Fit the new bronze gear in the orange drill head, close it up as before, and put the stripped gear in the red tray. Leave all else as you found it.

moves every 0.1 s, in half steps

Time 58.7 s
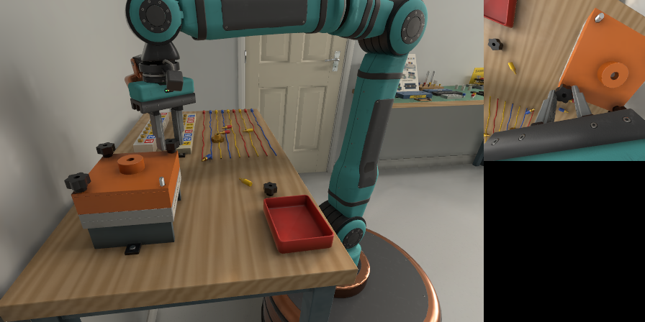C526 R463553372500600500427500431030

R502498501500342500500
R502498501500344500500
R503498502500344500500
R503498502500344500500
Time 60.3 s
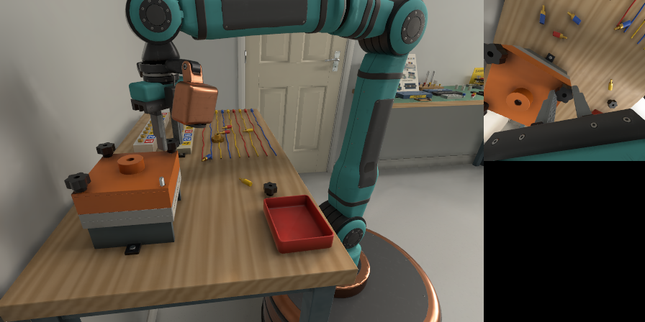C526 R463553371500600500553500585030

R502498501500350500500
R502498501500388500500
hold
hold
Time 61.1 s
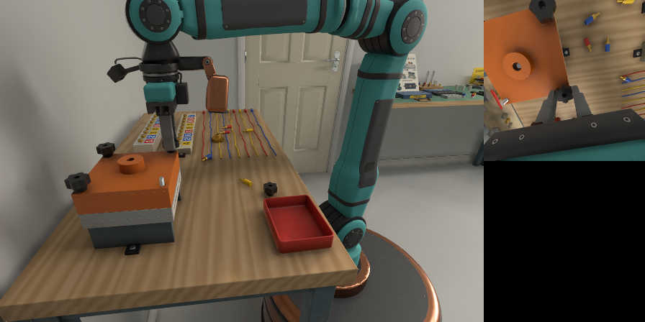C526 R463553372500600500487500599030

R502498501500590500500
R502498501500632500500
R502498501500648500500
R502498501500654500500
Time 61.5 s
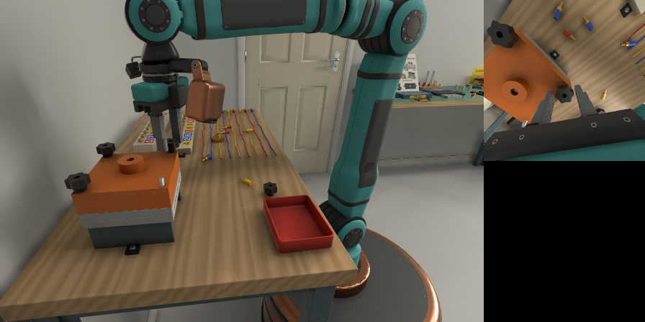C526 R463553371500600500548500588040

R502498501500656500500
R502498501499656502500
R503498502501656503500
R503498502501656503500
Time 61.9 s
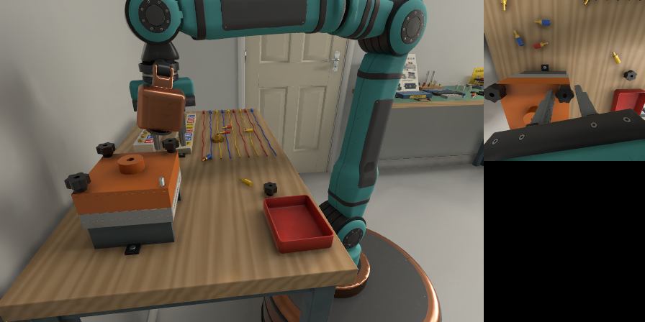C526 R463553372500600500597500525040

R503498502500656500500
R502498501500656500500
R502498501500656500500
R502496501499658502500
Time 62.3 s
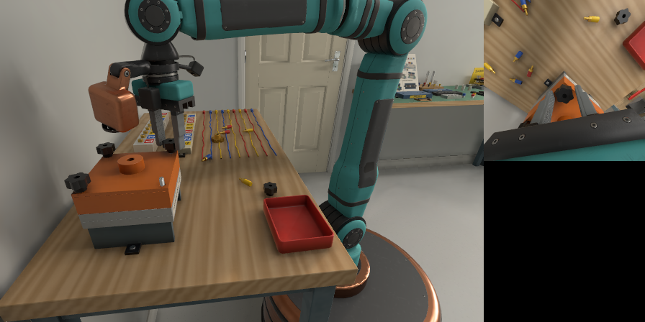C526 R463553372501600500584500446040

R502496501499658502500
R502498501499658502500
R502498501500656500500
R502498501500656500500
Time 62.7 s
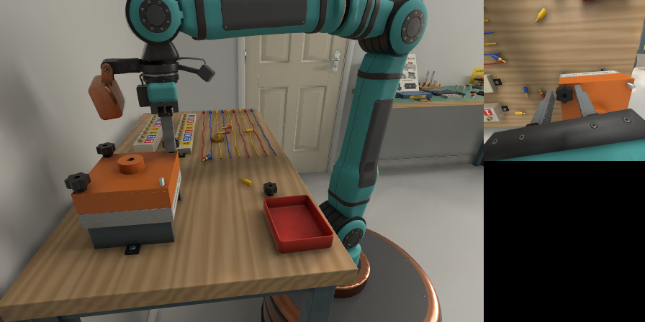C526 R463553372500600500517500401040

R504498500500656500500
R504498500502656501500
R504498500502656501500
R502498501500656500500
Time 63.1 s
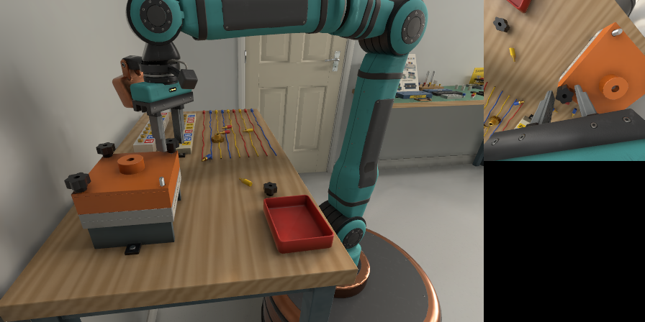C526 R463553372500600500439500420040

R502498501500656500500
R502498501500656500500
R502498501500656500500
R502498501500656500500
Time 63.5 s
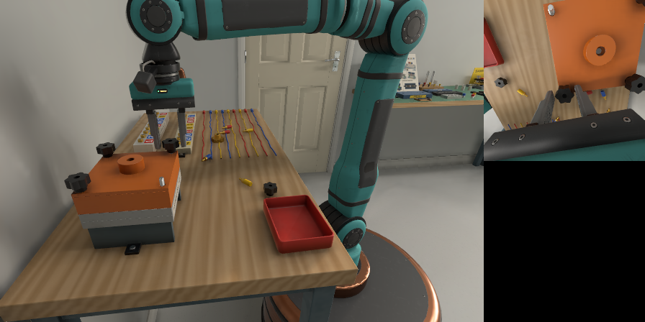C526 R463554372500600500401500490040

R502498501500658500500
R502498501500658500500
R502498501500650500500
R502498501500610500500
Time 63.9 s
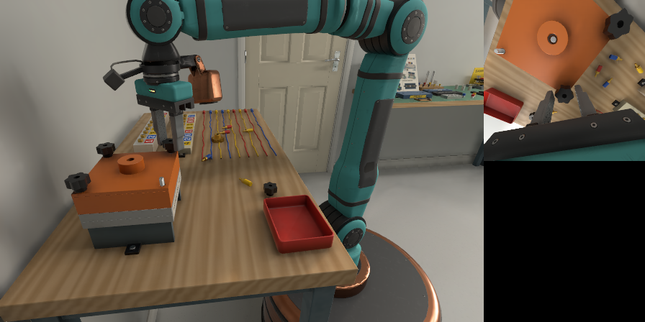C526 R463554372500600500424499565040

R502498501500566500500
hold
hold
hold
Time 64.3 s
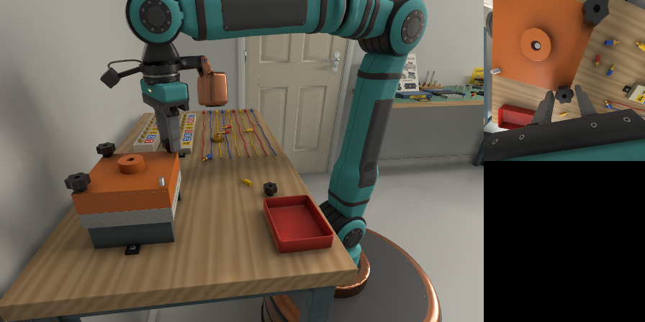C526 R463554372500600500439499579040

hold
R502496501498454499460
R502496501498408499500
R502496501500368500500
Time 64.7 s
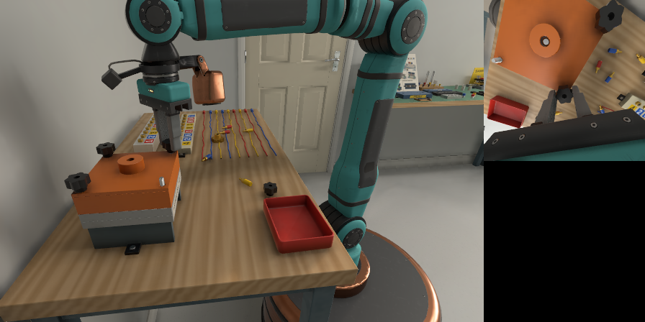C526 R463554372500600500421500561030

R502496501500350500500
R502496501500346500500
R502496501500344500500
R502496501500344500500
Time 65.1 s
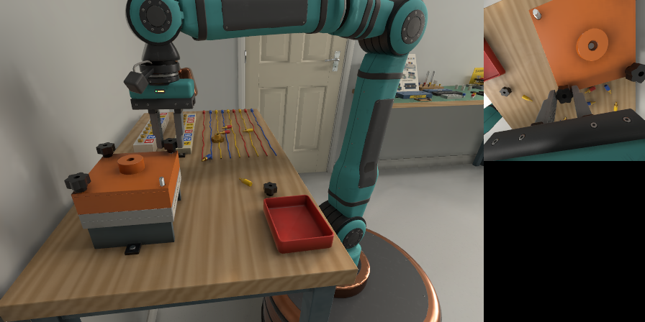C526 R463554371500600500401500486030

R502496501500344500500
R502496501500344500500
R502496501500344500500
R502496501500342500500
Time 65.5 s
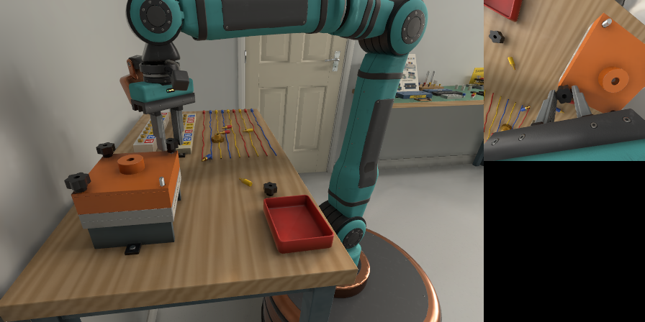C526 R463554372500600500443500418030

R502496501500342500500
R502496501500342500500
R502496501500344500500
R502496501500344500500
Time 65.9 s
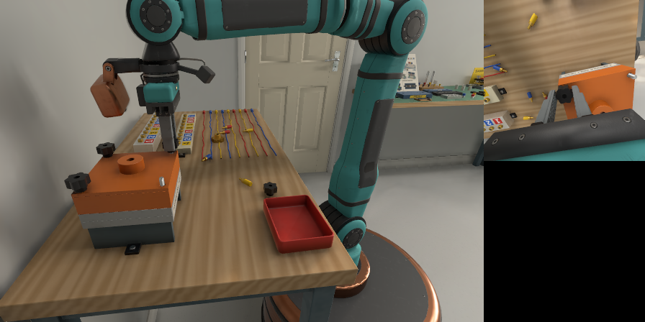C526 R463554372500600500522500402030

R502496501500344500500
R502496501500344500500
R502496501500344500500
R502496501500344500500
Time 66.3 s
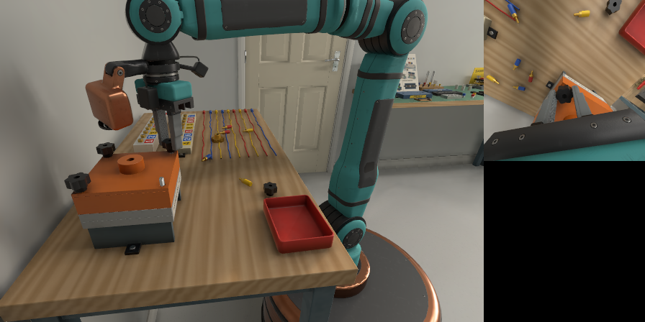C526 R463553372500600500580500441030

R502496501500342500500
R502496501500342500500
R502496501500342500500
R502496501500344500500
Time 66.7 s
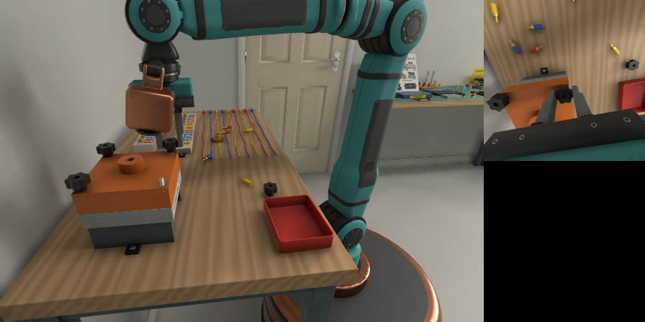C526 R463553372500600500596500529030

R502496501500344500500
R502496501500344500500
R502496501500344500500
R502496501500344500500
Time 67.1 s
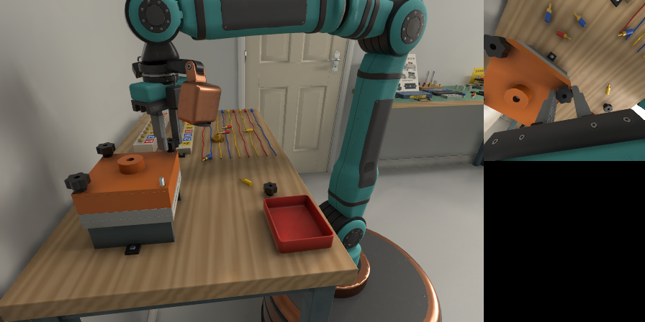C526 R463553372500600500544500590030

R502496501500350500500
R502496501500388500500
hold
hold
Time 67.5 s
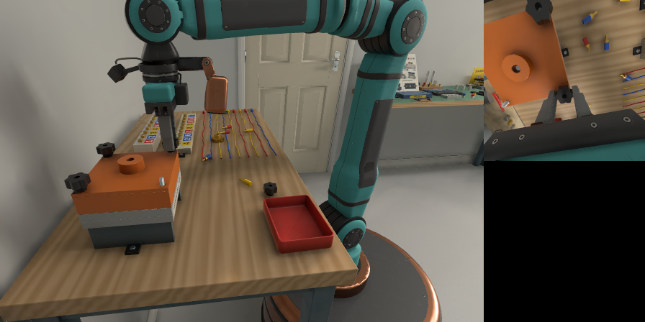C526 R463553372500600500489500599030

hold
hold
hold
R502496501499544502510
R502496501499592502500
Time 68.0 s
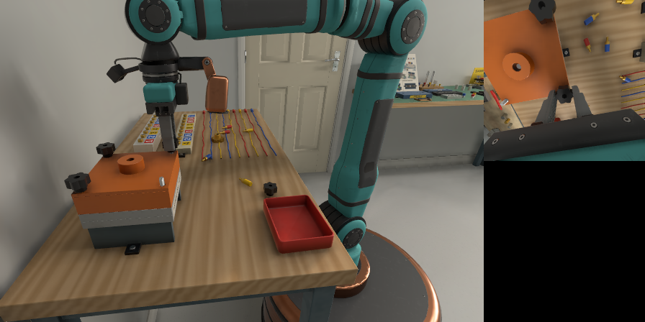C526 R463553372500600500489500599031

R502496501499632502500
R503498502500650500500
R503498502500656500500
R503498502500658500500
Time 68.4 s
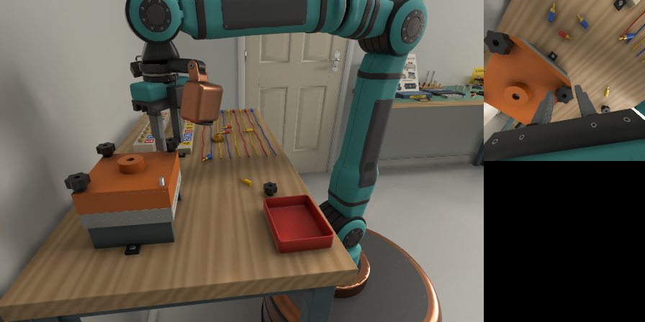C526 R463553372500600500557500582040

R502498501500658500500
R502498501499658502500
R502498501499658502500
R502498501499658502500
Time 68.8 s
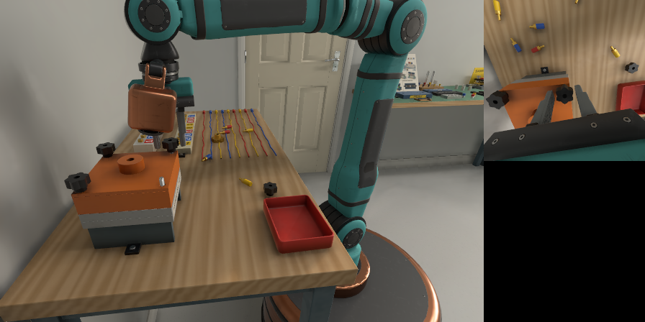C526 R463553372500600500599500513040

R503498502499658502500
R502498501500658500500
R503498499500658500500
R503498499500658500500
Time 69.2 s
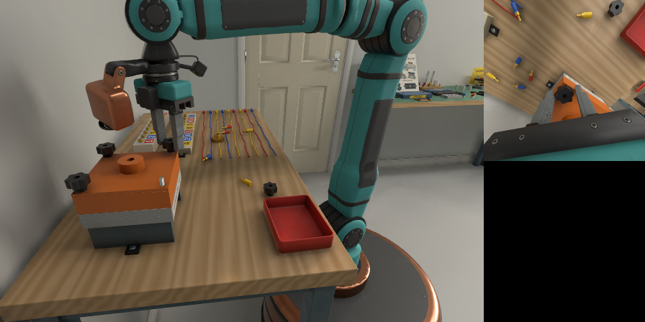C526 R463553372500600500576500435040

R503498499500658500500
R503498502502658501500
R503496502502658501500
R502496501502658501500
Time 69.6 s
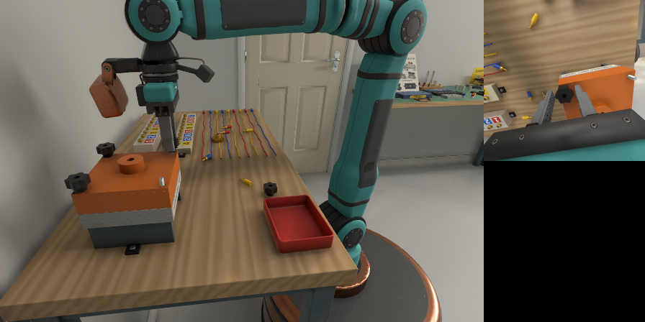C526 R463553372501600500504500400040

R502496501499658502500
R502498501499658502500
R502498501500658500500
R502498501500658500500
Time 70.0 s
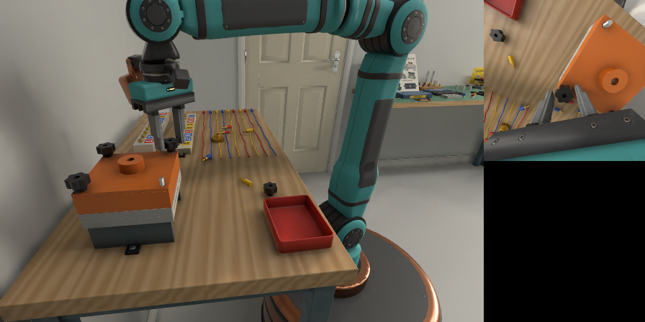C526 R463553372500600500429500430040

R502498501500658500500
R502498501500650500500
R503498502500612500500
hold
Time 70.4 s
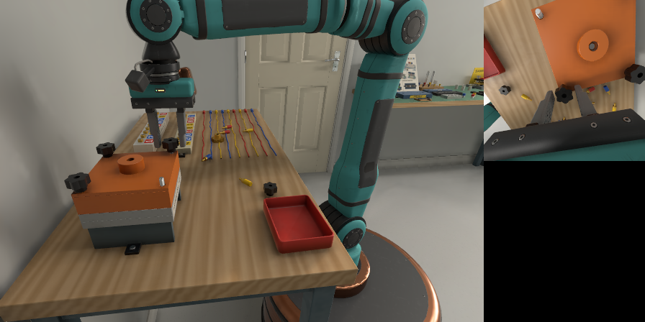C526 R463553372500600500400500493040

hold
hold
hold
hold
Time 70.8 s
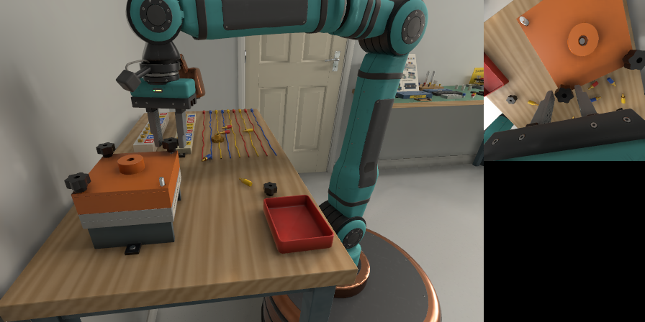C526 R463553372500600500401500513040

R503498499500500500460
hold
hold
hold
R502498501500494500500
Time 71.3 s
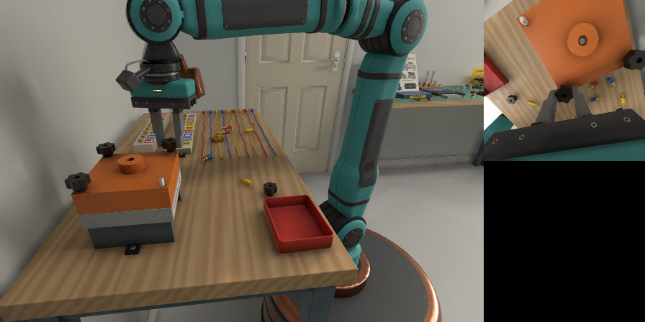C526 R463553372500600500401500513030

R502496501500456500500
R502496501500410500500
R503496499500372500500
R503496499500354500500
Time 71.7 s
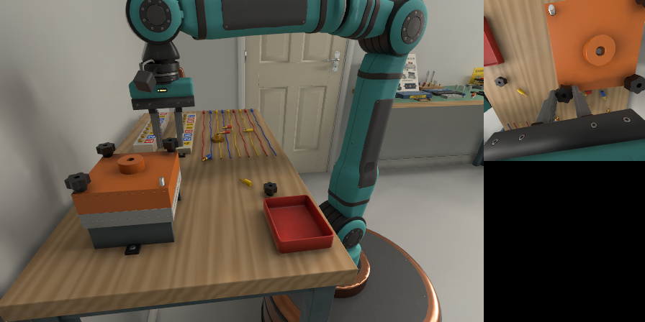C526 R463553372500600500405500470030

R503496499500348500500
R503496499500346500500
R503496499500344500500
R503496499500344500500
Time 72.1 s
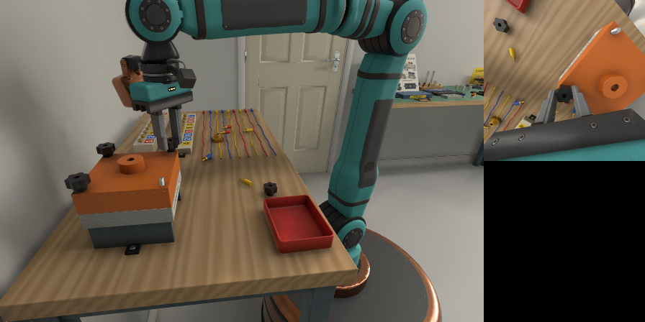C526 R462553372500600500456500410030

R504494500500344500500
R503494502500344500500
R503494502500344500500
R503494502500344500500
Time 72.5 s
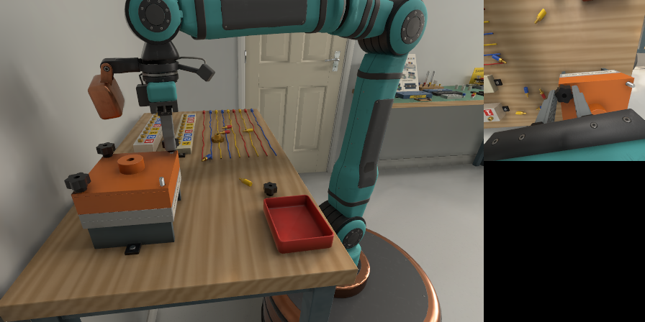C526 R462553371500600500536500407030

R503494502500346500500
R503494502500346500500
R503494502500344500500
R503494502500344500500
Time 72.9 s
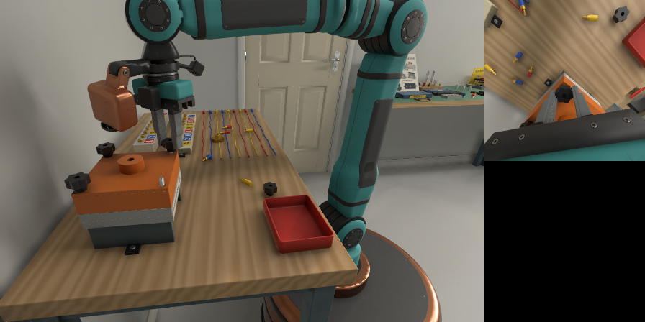C526 R463553371500600500592500462030

R503494502500344500500
R503492502500344500500
R503492502500344500500
R502492501500344500500
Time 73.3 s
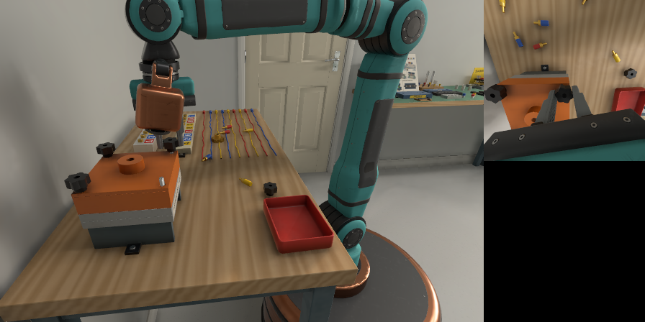C526 R463553371500600500595500532030

R501492503500344500500
R501492503500344500500
R501492503500344500500
R501492503500352500500
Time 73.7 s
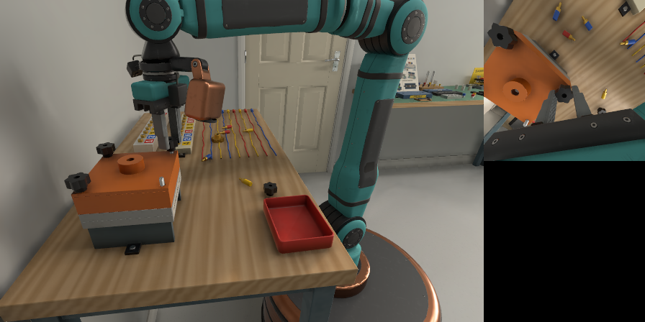C526 R463552372500600500532500595030

R502494501500390500500
hold
hold
hold
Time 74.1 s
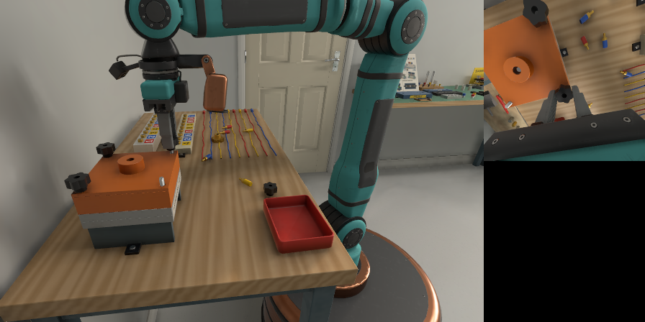C526 R463552372500600500495500600030

hold
hold
R503478502500504500500
R507460504500512500500
R521450515500532500500
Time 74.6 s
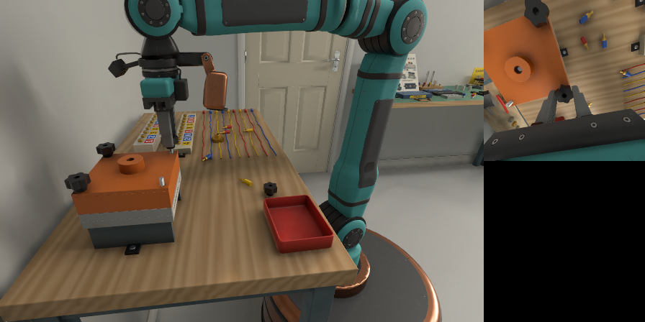C526 R463550372500600500496500600030

R539458528500554500500
R567488547500574500500
R588520559500584500500
R593558562500590500500
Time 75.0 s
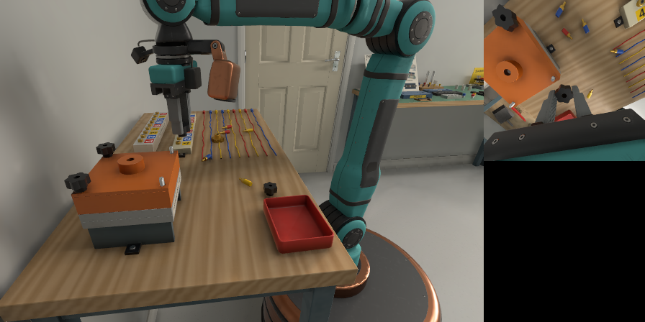C526 R468546376500600500522500597030

R588586559500594500500
R569610548500598500500
R553626536500598500500
R535630523500594500500
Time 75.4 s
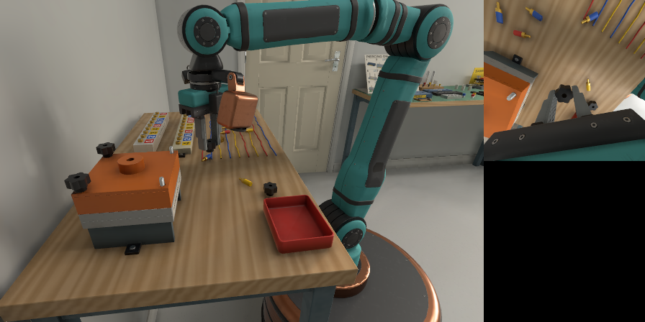C526 R482562385500600500571500570030

R522628513500584500500
R512604507500562500500
R506580501
R504554500
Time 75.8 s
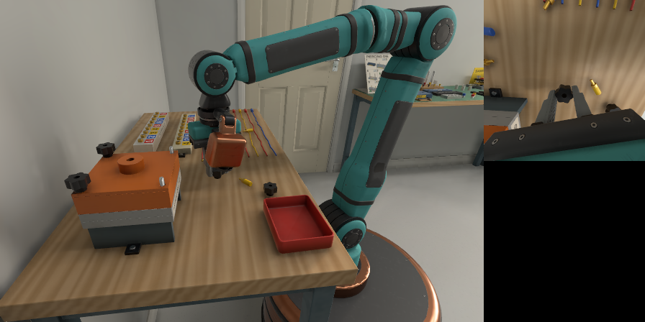C526 R484580387501600500592499539030

R503536499
R502522501
hold
R502502501
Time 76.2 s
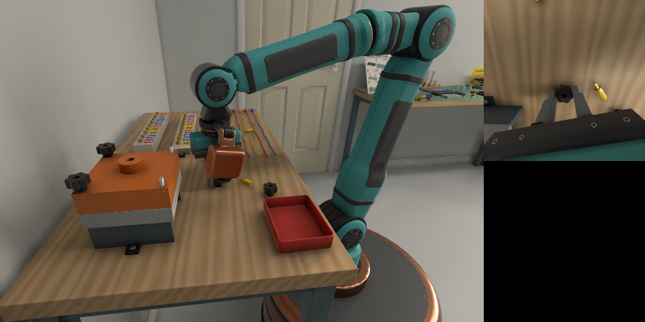C526 R484584387500600500593500538030

hold
hold
R502500501500500500516
hold
hold
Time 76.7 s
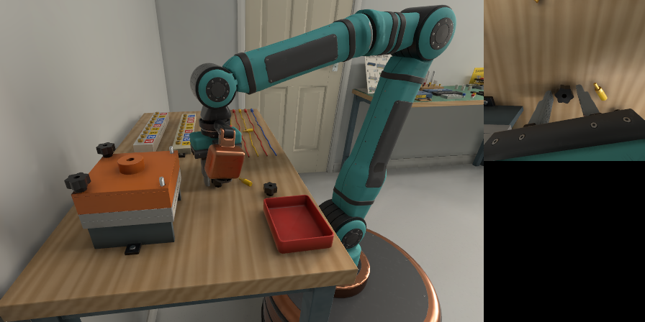C526 R484585387500600500593500538046

hold
R503486499
R503464499
R500432500
R497400498500502500500
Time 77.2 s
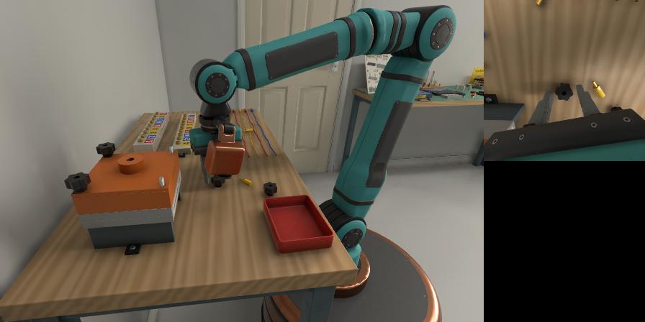C526 R484581387500600500593500538046

R489376496500504500500
R477364491500506500500
R460364485500508500500
R441372479500512500500
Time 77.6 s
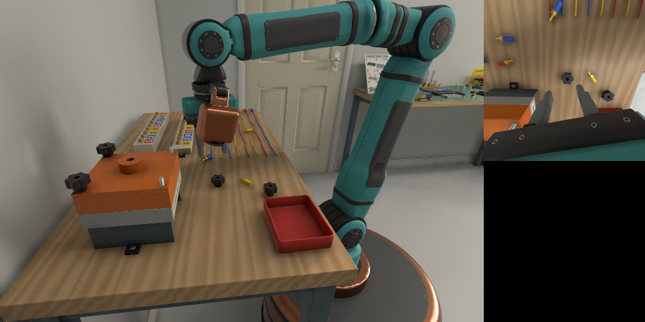C526 R482562386500600500594500535046

R417390472500516500500
R396412464500522500500
R381438457500526500500
R372464454502528501500
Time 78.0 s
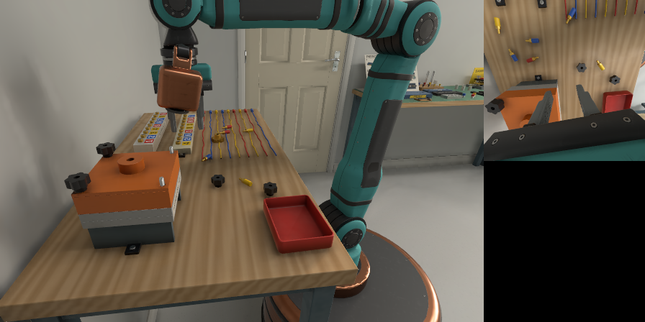C526 R468547381500600500597500526046

R365484453502528501500
R362496450502528501500
R364504451500528500500
R367510454499528502500
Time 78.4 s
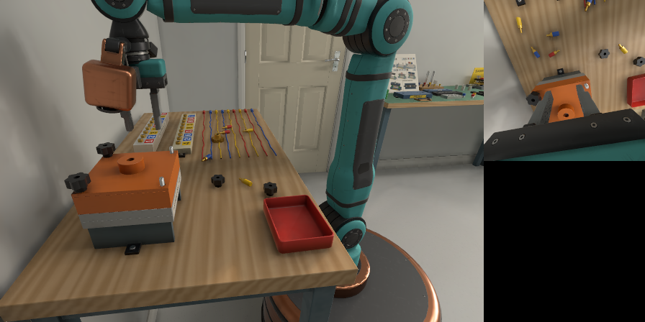C526 R447545373501600500599499511046

R388518461499526502500
R419528473499520502500
R454538484499514502500
R479544492
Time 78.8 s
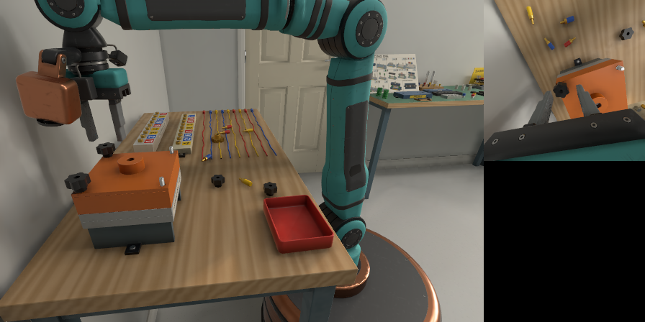C526 R433548368501600500600499500046

R494538499
hold
R502512501500500500500
hold
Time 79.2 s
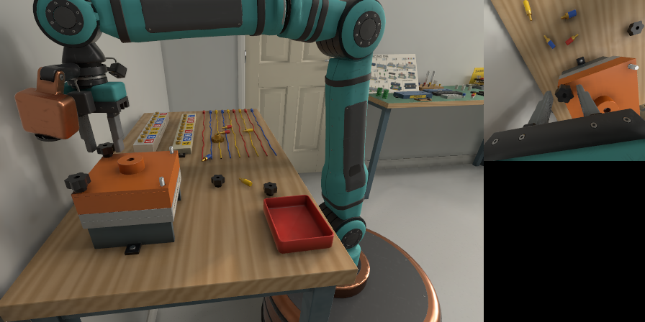C526 R431554368500600500600500498046

hold
hold
hold
R503496502500500500460
R502496504500500500460
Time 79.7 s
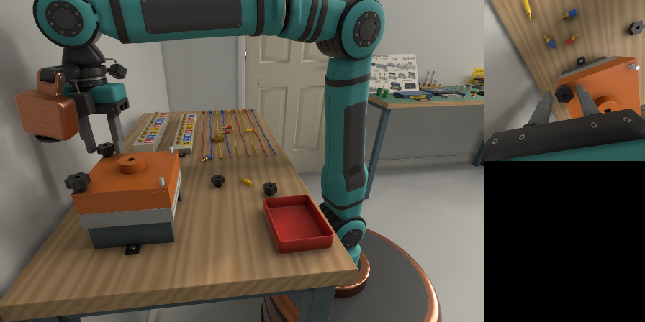C526 R431554368500600500600500498046

R502496504500500500462
hold
R501496503500474500500
R501496503500430500500
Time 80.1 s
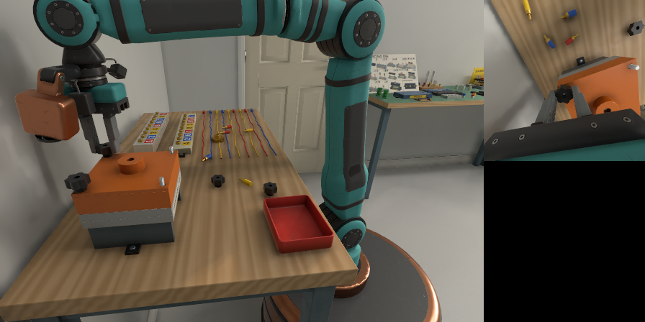C526 R431554368500600500600500499030

R501496503500386500500
R501496503500358500500
R501496503500346500500
R501496503500342500500
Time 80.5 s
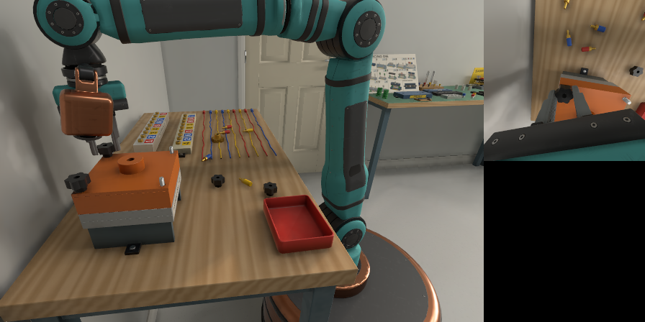C526 R431554368500600500581500559030

R501496503500340500500
R501496503500340500500
R501496503500364500500
R501496503500408500500
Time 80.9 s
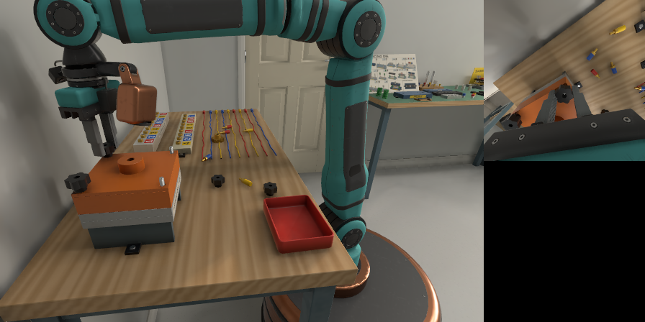C526 R431554368500600500513500599030

hold
hold
hold
hold
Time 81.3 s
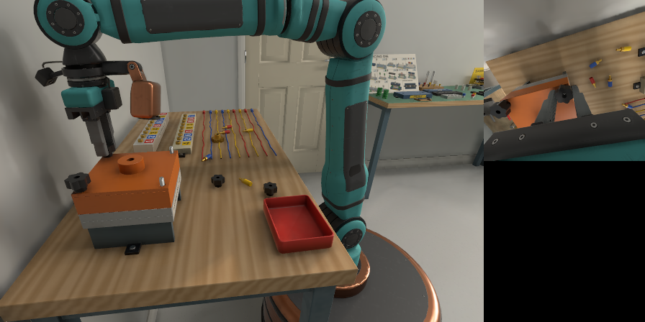C526 R431554368500600500492500600030

hold
R502498501
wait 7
R502496501500546500510
R501496503500592500500
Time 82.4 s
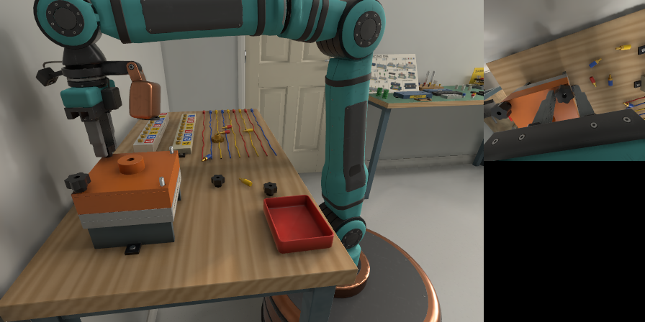C526 R431554368500600500501500600040

R501496503500634500500
R502496504499650502500
R503496502499656502500
R503496502499658502500
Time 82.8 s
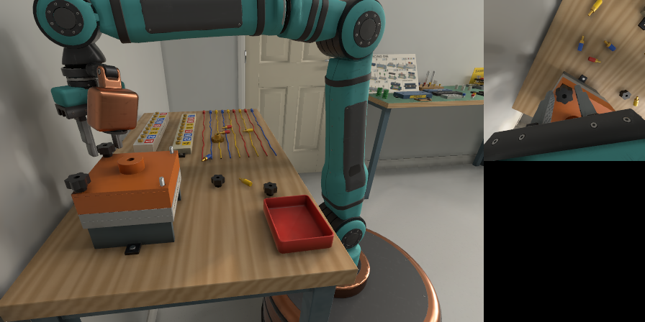C526 R431554368500600500570500571040

R503496502499660502500
R502496501500652500500
R502498501500614500500
hold
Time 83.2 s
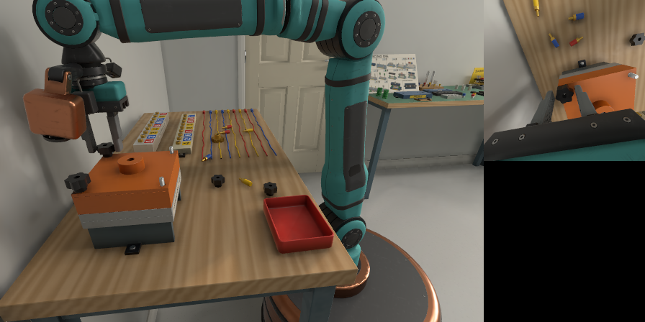C526 R431554368500600500599500510040

hold
R503496502499510502500
hold
hold
